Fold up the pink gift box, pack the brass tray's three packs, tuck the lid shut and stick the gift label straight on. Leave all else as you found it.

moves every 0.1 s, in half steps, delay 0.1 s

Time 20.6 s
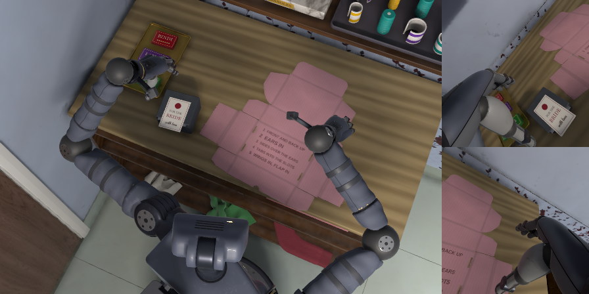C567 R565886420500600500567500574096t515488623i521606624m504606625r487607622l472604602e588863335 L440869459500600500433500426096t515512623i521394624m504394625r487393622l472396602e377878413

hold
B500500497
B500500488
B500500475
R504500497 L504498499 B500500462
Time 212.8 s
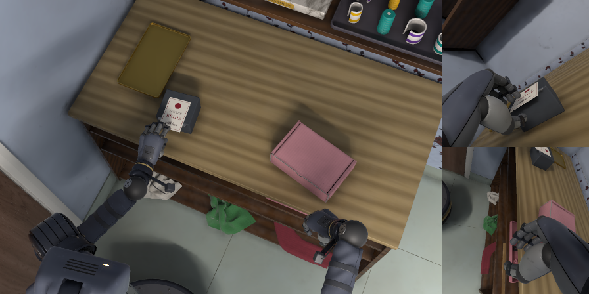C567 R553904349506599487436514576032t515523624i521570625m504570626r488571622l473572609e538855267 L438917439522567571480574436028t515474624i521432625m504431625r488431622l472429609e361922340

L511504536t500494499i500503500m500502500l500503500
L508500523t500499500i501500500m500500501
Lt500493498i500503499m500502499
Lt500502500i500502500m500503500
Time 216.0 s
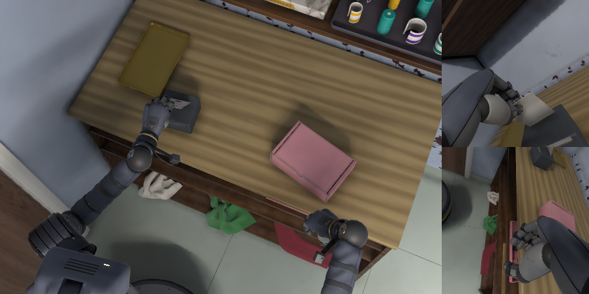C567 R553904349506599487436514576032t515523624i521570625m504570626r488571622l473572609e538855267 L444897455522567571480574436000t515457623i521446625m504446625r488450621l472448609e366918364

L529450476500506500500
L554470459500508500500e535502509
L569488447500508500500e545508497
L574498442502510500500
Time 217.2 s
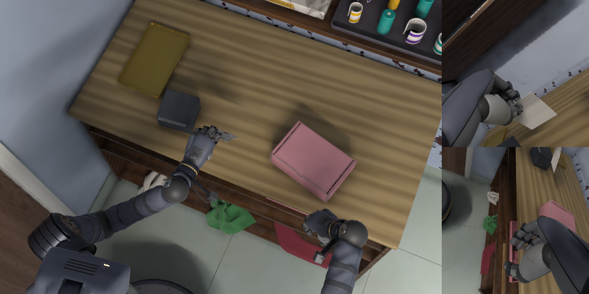C567 R553904349506599487436514576032t515523624i521570625m504570626r488571622l473572609e538855267 L483888421536567565468575441000t515457623i521446625m504446625r488450621l472448609e390919364

L563502430500512500500e531486523
L563502430500510500500e536482528
L563500430500510500500e541476533
L563502430500512500500e545474530
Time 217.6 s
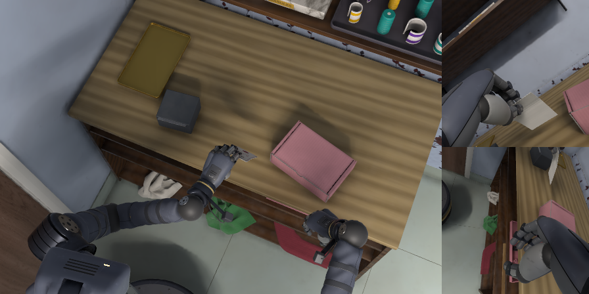C567 R553904349506599487436514576032t515523624i521570625m504570626r488571622l473572609e538855267 L497888405541567563464575444000t515457623i521446625m504446625r488451621l472448609e397916369

L563502430498512500500e549478514
L561502431498510500500e553486490
L562500428500510500500e553494474
L557500434500510500500e548496469
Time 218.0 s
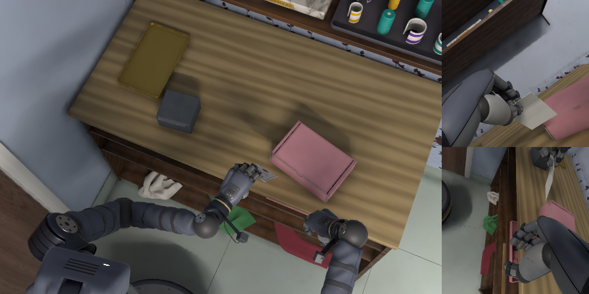C567 R553904349506599487436514576032t515523624i521570625m504570626r488571622l473572609e538855267 L511889390545567559459574447000t515457623i521446625m504446625r488451621l472448609e408911371

L535498458500508500500
L511500487
L500500500
hold
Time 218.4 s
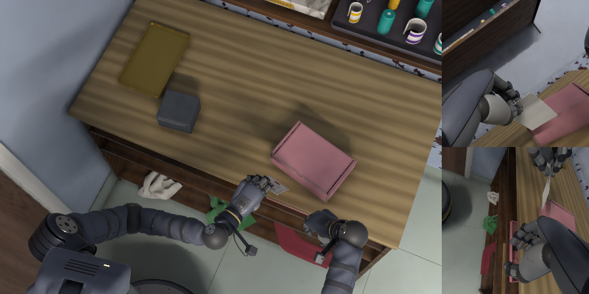C567 R553904349506599487436514576032t515523624i521570625m504570626r488571622l473572609e538855267 L518889383548567557457575449000t515457623i521446625m504446625r488451621l472448609e415911367

hold
hold
B503500500
B513500500
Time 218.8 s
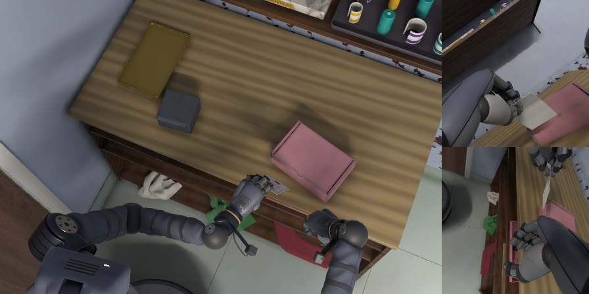C567 R553904349506599487436514576032t515523624i521570625m504570626r488571622l473572609e538855267 L518889383548567557457574449000t515457623i521446625m504446625r488451621l472448609e415911367

B527500500
B540500500
B550500499
B557500499
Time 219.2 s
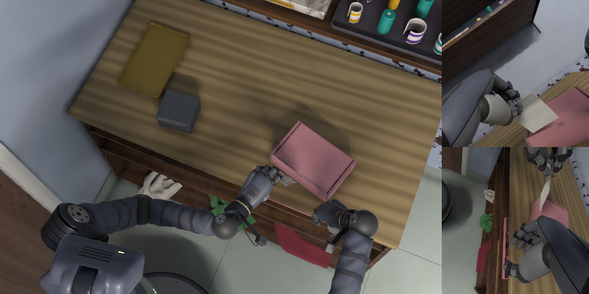C567 R563904358507599487436514576032t515523624i521570625m504570626r488571622l473572609e545855274 L527889391548567557457575449000t515457623i521446625m504446625r488451621l472448609e423911374

Lm500507496r500501500 B560500499
B560500499
B556500499
B549500500
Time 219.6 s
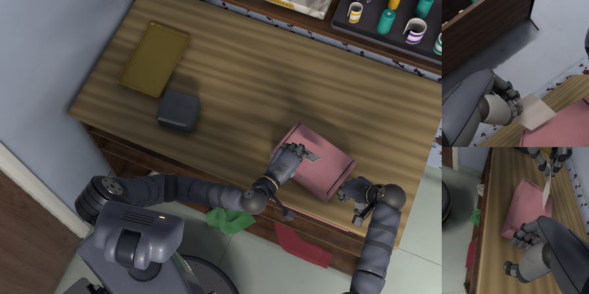C567 R582905375506599487437514576032t515523624i521570625m504570626r488571622l473572609e564855291 L547889409548567557457574449000t515457623i521446625m504447624r488452621l472448609e442911391

B539500500
B526500500
B512500500
hold
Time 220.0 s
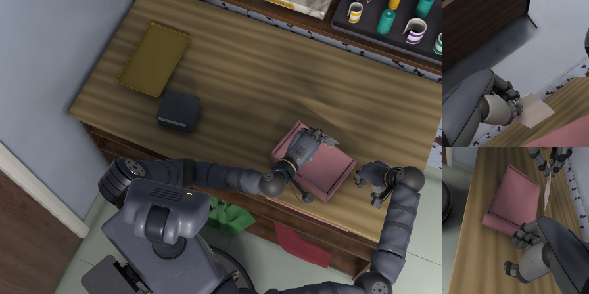C567 R594905386506599487437514576032t515523624i521570625m504570626r488571622l473572609e577855303 L559889419548567557457574449000t515457623i521446625m504447624r488452621l472448609e455911403

hold
hold
hold
hold
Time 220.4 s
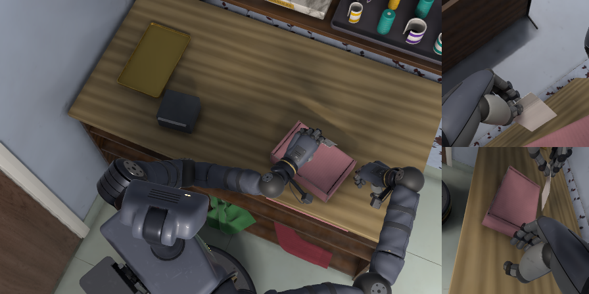C567 R593904385506599487437514576032t515523624i521570625m504570626r488571622l473572609e578855303 L558889419548567557457575449000t515457623i521446625m504447624r488452621l472448609e455911403

hold
hold
L494520493503506505500
L489540488506512509500
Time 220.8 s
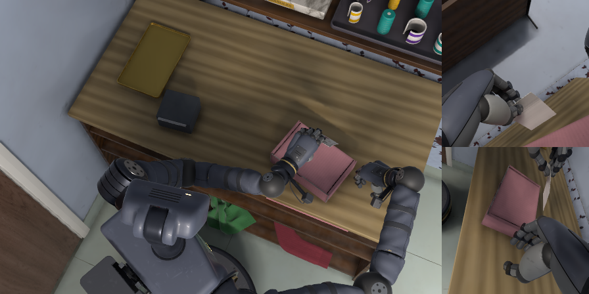C567 R593904385506599487437514576032t515523624i521570625m504570626r488571622l473572609e578855303 L558889419548567557456575449000t515457623i521446625m504447624r488452621l472448609e455911403

L489544488506508507500
R495500505 L489536488t501491497
R476502527 L485532483
R457506550 L483528482
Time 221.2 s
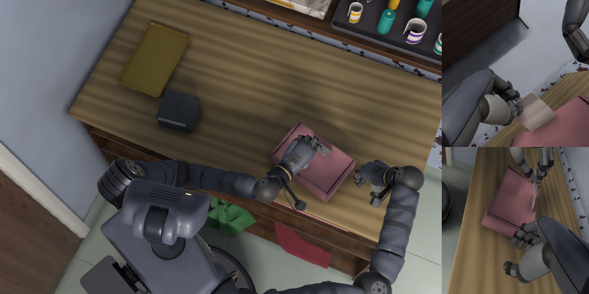C567 R593905386506599487437514576032t515523624i521570625m504570626r488571622l473572609e578855303 L556898416548567557451574454000t515458624i521446625m504447624r488452621l472448609e450913403

R446508564 L483528482t501489496
R445510566 L483530484m501505497e481508497
R446510564 L485532483
R446508564 L488532485
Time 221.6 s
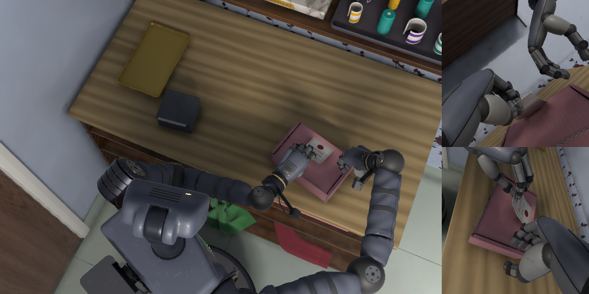C567 R581906400506599487437514576032t515523624i521570625m504570626r488571622l473572609e575857313 L552905412548567557451574454000t515458624i521446624m504448624r488452621l472448609e445916401

R446508564e479496553 L488536485
R446510564 L489534488
R451514558 L495520495
R457520550 L499506498
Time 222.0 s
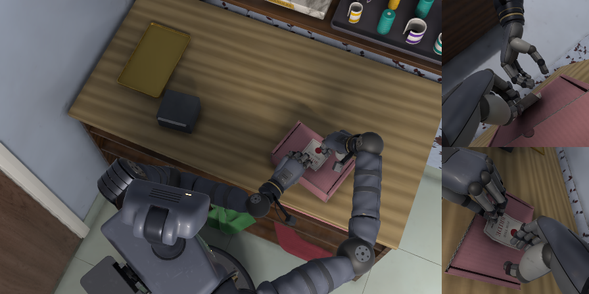C567 R569909413506599487437514576032t515523624i521570625m504570626r488571622l473572609e570857325 L550912409548567557451574454000t516458624i521446624m505448624r488452621l472448609e441918400

R475526531
R491530513 L500500500
R498530501
R499526498 Lt500492497i500507498m500504498
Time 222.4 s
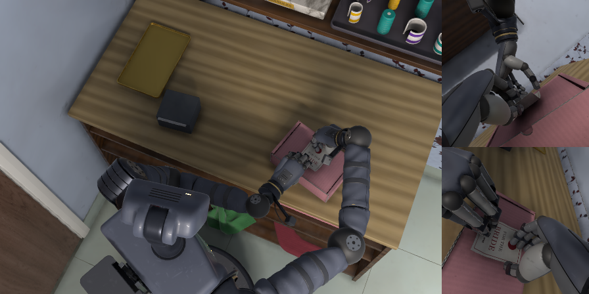C567 R565915419506599487437514576032t515523624i521570625m504570626r488571622l473572609e565860332 L550912409548567557451574454000t516458624i521446624m505448624r488452621l472448609e441918399

R501518498 Lt500497499i500502499m500501499
Lt500501500i500499500m500499500r500499500l500499500
Rm500503501 Lt500502500i500498500m500498500r500497500l500497500
Ri500502501 Lt500504500i500497500m500497500r500496500l500496500
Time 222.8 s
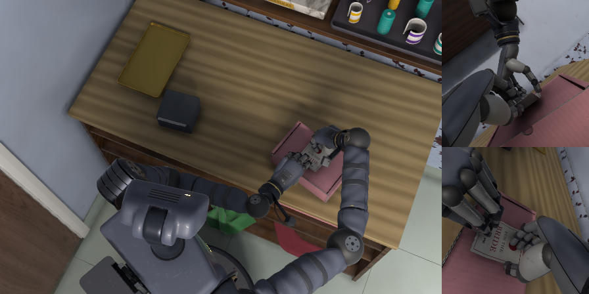C567 R564916420506599488437513576030t515523624i521568625m504568624r488571622l473572609e565861332 L549912409548567557451574454000t516459624i521445625m504447624r488452621l472448609e441918399

Lt500505500i500495500m500495500r500495500l500495500
R503514497i500503501m500504502 Lt499509500i500495500m500494501r500489500l500491500
Ri500503501 Lt499509500m500495501r500491500
Rm500505502 Lt498508501i500498501m500496501r500492501l500493500
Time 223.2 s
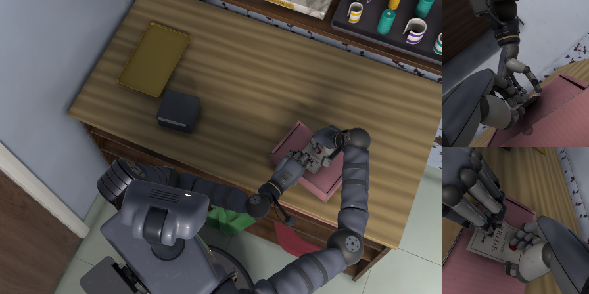C567 R564916420506599488437513576030t515523624i521568625m504568624r488571622l473572609e565861332 L549912409548567557451574454010t516465624i521440625m504441624r488443621l472440609e441918399

Lt498506501i500498501
Ri500504501m500506502 L499500498
L494496491
Ri500504502m500507503 L485494483t499501500
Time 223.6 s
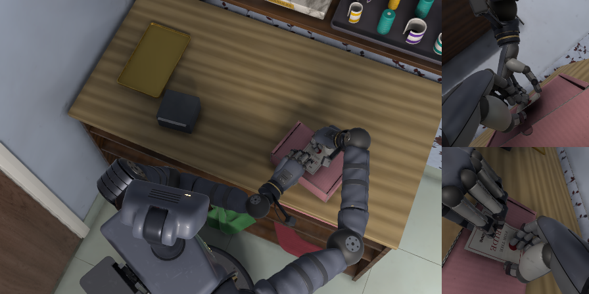C567 R564916420506599488437513576030t515523624i521569625m504568624r488571622l473572609e565861332 L549912409548567557451574454018t515471625i521438626m504438625r488438622l472435609e441918399

L475492469t499500500
L466490463498502501500
Ri499505501m499507502 L461494494496504501500t500498500e466502511
L461498531494506502500t501497500e452494537
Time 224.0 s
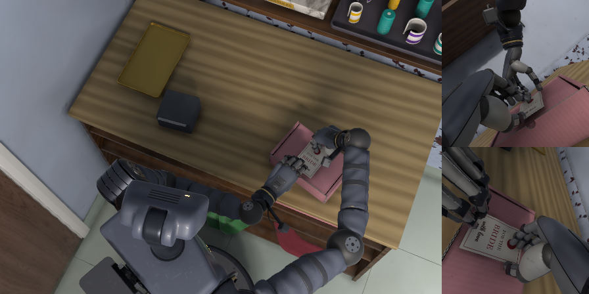C567 R564915419506599489437513576031t515523624i521569626m504570625r488571622l473572609e565861332 L543910403548567556451574454018t514471625i521438626m504438625r488438622l472435609e438919397

L461500558490508503500e443486552
L464502567490508501500e440482555
Ri500505500m500506502 L475510562492508500500
L489522552494506502500
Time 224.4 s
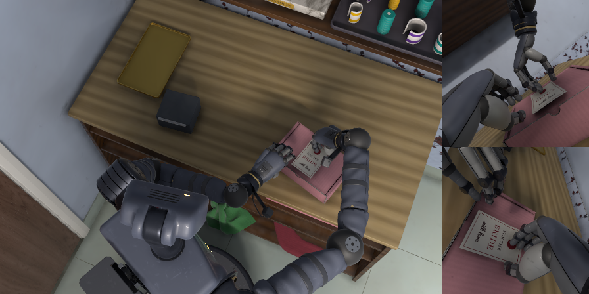C567 R564915419506599488437513576031t515523624i521569626m504570625r488571622l473572609e565861332 L535910414551570549448571453016t515469625i521438626m504438625r488438622l472435609e426917407

L503530536496502501500
L509532520
L509522510
hold
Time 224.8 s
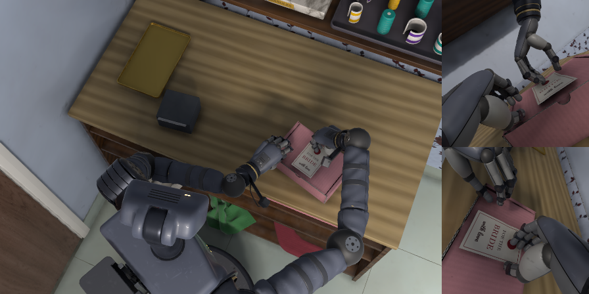C567 R564915419506599488437513576032t515523624i521570625m504570625r488571622l473572609e565861332 L535915420552572546447570452012t515465624i521438626m504438625r488438622l472435609e421915411

Rm500506503 Lt499505501
Lt499506501
R501516498 Lt499507501
R498514492i501504500 Lt499508501
R492514486 Lt499509502
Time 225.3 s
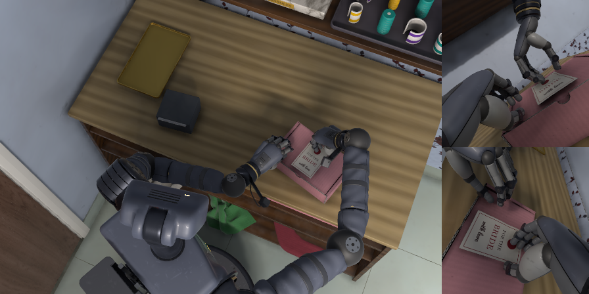C567 R564915419506599489437513576032t515523624i521571625m504570625r488571622l473572609e565861332 L535915420552572546447570452011t516464623i521438626m504438625r488438622l472435609e421915411

R484512479i501502500
R483512473 Lt499510502
R480512472496500501500i500499500 Lt498510502
R480514470e515500471 Lt498511502
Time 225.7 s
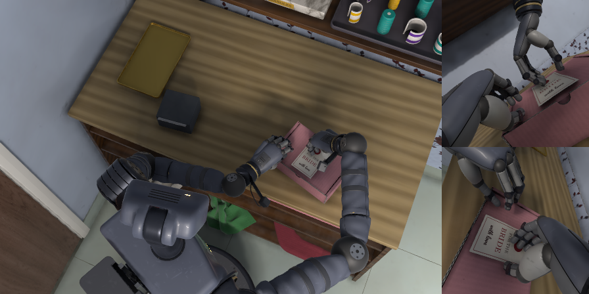C567 R561915415507599489437513577034t515523624i521573625m504572626r488571622l473572609e568862327 L535915420552572546447570452012t516465623i521438626m504438625r488438622l472435609e421915411

R478514471i500498500 Lt498511503
R478516471m501503501 Lt498511503
R478516471m501502501 Lt498512503
R478514471i500499500
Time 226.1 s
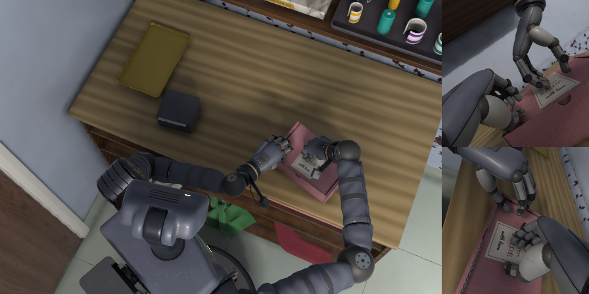C567 R556915410506599489437513577033t515523624i521571625m504572626r488571622l473572609e571862321 L535915420552572546447570452013t515466624i521438626m504438625r488438622l472435609e421915411

R480514470i500499500m501502502 Lt498513502
R480512470
R478512471 Lt498514502
R481506474 L501508502
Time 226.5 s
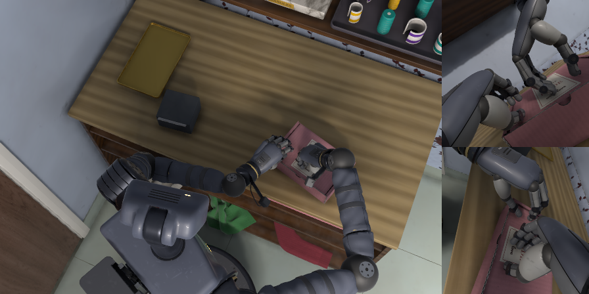C567 R552916404507599489437513577032t515523624i521570625m504570626r488571622l473572609e573863316 L535915420552572546447570452013t515466624i521438626m504438625r488438622l472435609e421915411

R489478482496500501500 L497484503t498514502
R503446487498502501500t500499500i500501500m500505501r500501500l500502500 L489458505499502502500t498517501i500497499m500497500r500497500l501497500
R528436474502510501500m500501499 L474454519497508505500t498513500i500497500e481474540
R552450455507518504500t500497500i500503500m499501498r500503500l500504500 L459464533496512507500t501498499i500496500m500496500r500496500l500497500e457460557
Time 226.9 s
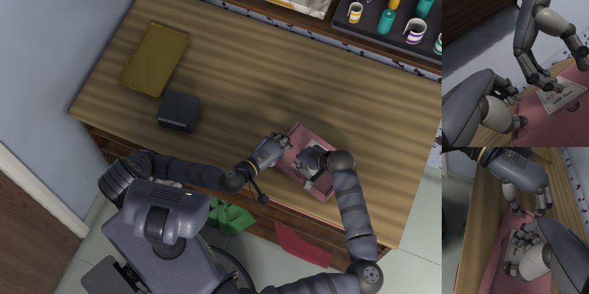C567 R551909401506599488438513577034t515523624i521571625m505574627r488571622l473573609e575860312 L534909421552573545445569452029t514481626i521437625m504437625r488436622l472434609e421914412

R569466441512522505500 L453476541496512507500t502493499i500497500m500497500r500496500l500497500e441452559
R577476437513524503500t500496500i500504500m500502499r500504500l500504500 L451482544496514507500t502494499i500495500m500495500r500495500l500495500
R577480437511526503500m500502500e508490405 L452486546494514508500
R575480437512526505500t500496500i500504500m500503500r500504500l500503500e502490413 L450486546494514508500t500502499i500496500m500496500r500496500l500496500
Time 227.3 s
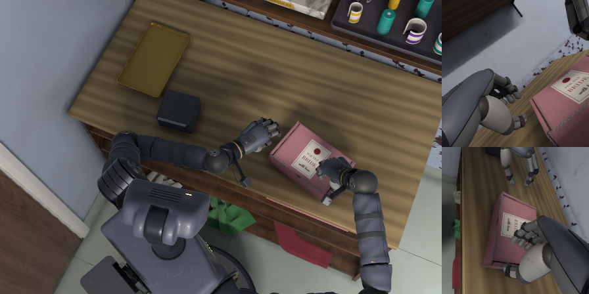C567 R566902388502600496452504588040t515520624i521574625m504575625r488575622l473578609e579858294 L523905430552577537437563456029t515476625i521432625m504432625r488431622l473429609e409904425

R577478437512526505500e496492414 L450486546494514508500t500503500i500497500m500497500r500497500l500497500
R571480440511524503500e493492423 L455488541494512508500
R544488464507514502500 L472492526495508505500
Lm500499500
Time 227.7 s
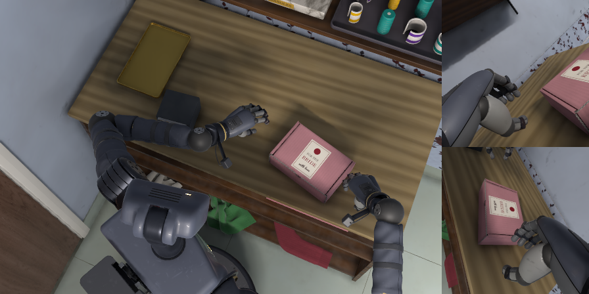C567 R582897376499600505469495595046t515517624i521577625m504577625r487578622l473580609e578856275 L513902439550582529429558459036t515479624i521428625m504428625r488428622l473426609e394888434

R501502502
hold
hold
hold
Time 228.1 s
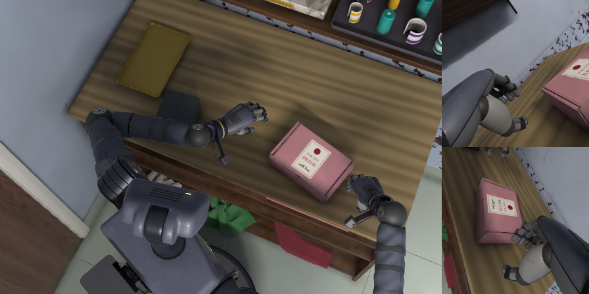C567 R582897376498600505470495595046t515517624i521577625m504577625r487578622l473580609e578856274 L513902440550582528429557459037t515479624i521428625m504427625r488427622l473425609e392885435

R486510541498492494500t500501500i500499500m500499500r500499500l500499500
R472522584495482489500i499500500r500498500l500498500
R465528604492478486500t501506500i500498500
R465526602492478486500t500502500i500497500m500497500r500497500e497504615
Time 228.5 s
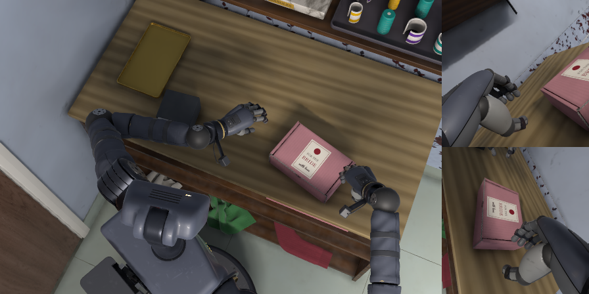C567 R578900387503600502461499592045t515517624i521577625m504577625r488577622l473578609e579857283 L513902439550582528429557460037t515479624i521428625m504427625r488427622l473425609e393886435

R465524598495478487500t500505500m500498500l500498500e490496612
R467524595495478487500t500501500i500497500m500497500r500497500
R465526596494478485500t500505500l499498500
R466528592495480487500t500499500m500498500
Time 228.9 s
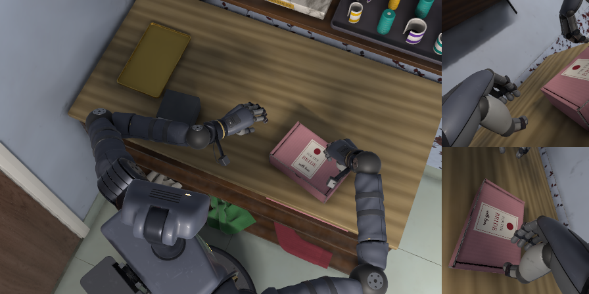C567 R571906408513599498447508584037t515522624i521573625m504574625r488574622l473576609e576857309 L513902439550582528429557460037t515479624i521428625m504427625r488427622l473425609e393886435

R476538566497486490500t500503500i500498500l500499500
R488546534498492494500t500498500i500499500
R497542511
R501530502i500501500
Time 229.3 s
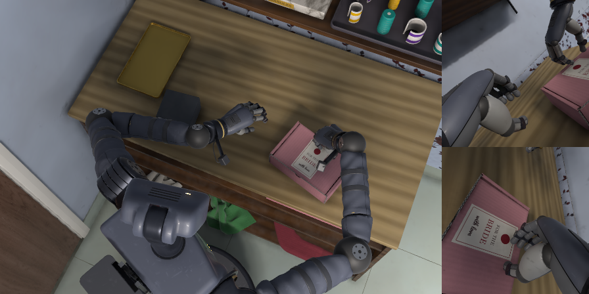C567 R567914421519598497440514578035t515523624i521572625m504572625r488573622l473575609e569860326 L513902440550582528429557459037t515479624i521428625m504427625r488427622l473425609e393886435

R502516499
R503516497
Ri500504501
R505508495
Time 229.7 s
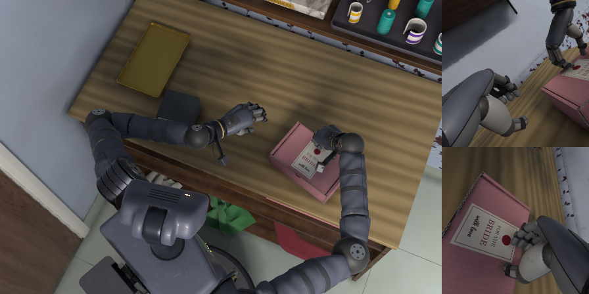C567 R567915421519598498440513579035t515521624i521569624m504572625r488573622l473575609e568861327 L512902439550582528429557460037t515479624i521428625m504427625r488427622l473425609e393886435

R506480492i500506502
R509450485500504500500t500497500i500508502m500503500r500502500l500502500e516472483
R517438461503510505500i500504500e530470449
R529448428505516511500t500496500m500504500r500504500l500504500e538482416
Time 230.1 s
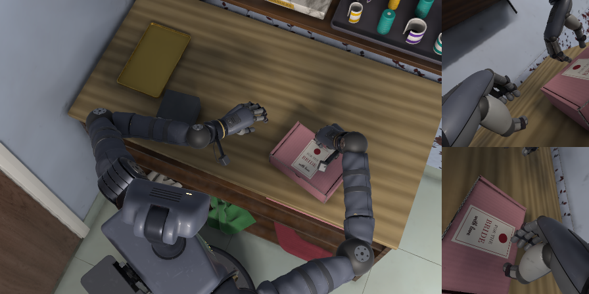C567 R568909419518598498441513580040t515520624i521576626m504574625r488574622l473576609e570859325 L513902440550582528429557459037t515479624i521428625m504427625r488427622l473425609e393886435

R537462410505522513500t500497500i500501499m500503500r500504500
R539468405506524515500t500496500i500502500m500504500r500504500l500504500
R539472405506524515500t500496500i500503500m500504500r500504500l500504500
R540472407506522515500t500496500i500503500r500503500l500504500
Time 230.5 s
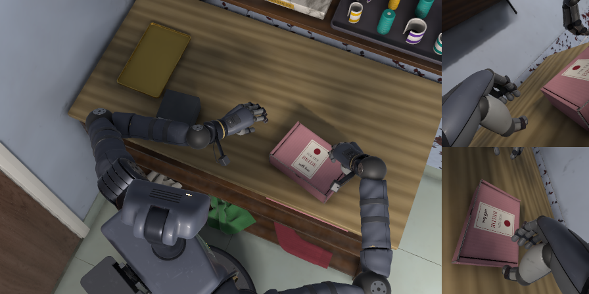C567 R576900399508600501454503589048t515516624i521578625m504578625r487579622l473581610e578856304 L513902439550582528429557460037t515479624i521428625m504427625r488427622l473425609e393886435

R539470405506522515500t500495500i500504500m500504500r500504500l500504500
R535472410505522513500e499486401
R521484445504514507500
R508494483
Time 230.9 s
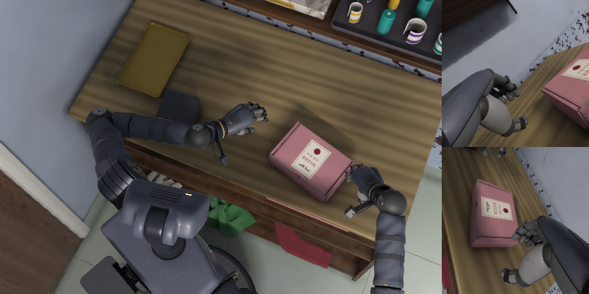C567 R583894380500600505470495595057t515511624i521582626m504582625r487583622l473585610e579855281 L513902439550582528429557460037t515479624i521428625m504427625r488427622l473425609e393886435

hold
hold
hold
hold
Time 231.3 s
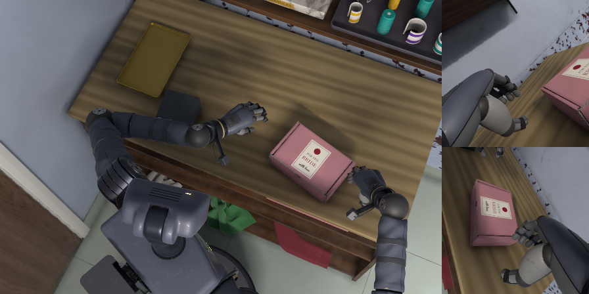C567 R584894380499600505470495595057t515510624i521582626m504583625r487583622l473585610e579855278 L513902440550582528429557459037t515479624i521428625m504427625r488427622l473425609e393886435

R499500498
hold
R502500499
hold
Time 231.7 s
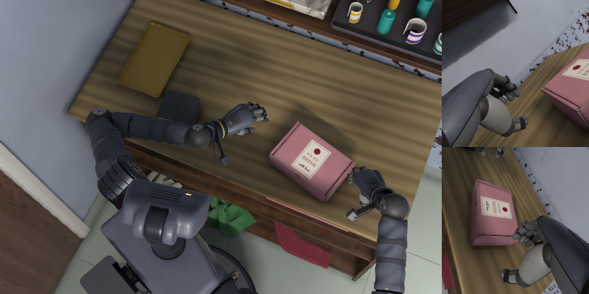C567 R584894380499600505470495595057t515510624i521582626m504583625r487583622l473585610e579855278 L513902440550582528429557459037t515479624i521428625m504427625r488427622l473425609e393886435

R499500498
hold
hold
hold
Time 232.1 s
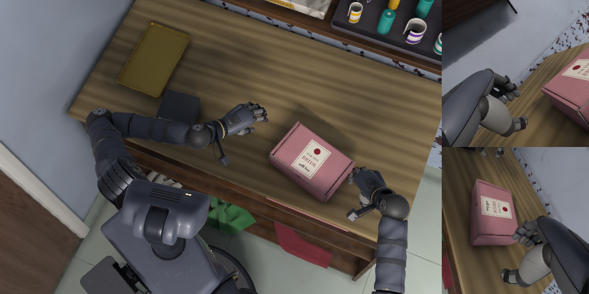C567 R584894380499600505470495595057t515510624i521582626m504583625r487583622l473585610e579855278 L513902439550582528429557459037t515479624i521428625m504427625r488427622l473425609e393886435

hold
hold
hold
hold
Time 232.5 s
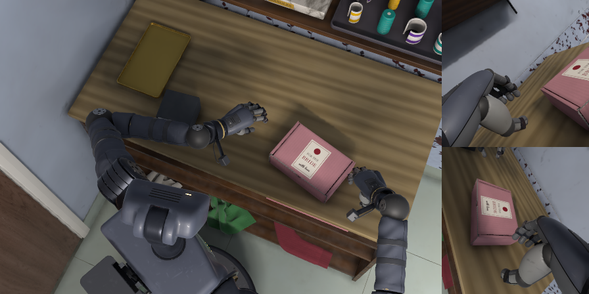C567 R584894380499600505470495595057t515510624i521582626m504583625r487583622l473585610e579855278 L513902439550582528429557459037t515479624i521428625m504427625r488427622l473425609e393886435

hold
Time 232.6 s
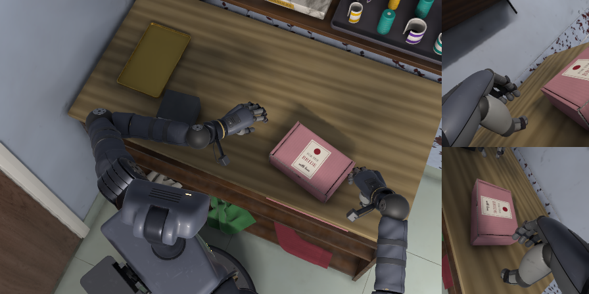C567 R584894380499600505470495595057t515510624i521582626m504583625r487583622l473585610e579855278 L513902439550582528429557459037t515479624i521428625m504427625r488427622l473425609e393886435

hold
hold
hold
R500500500
done
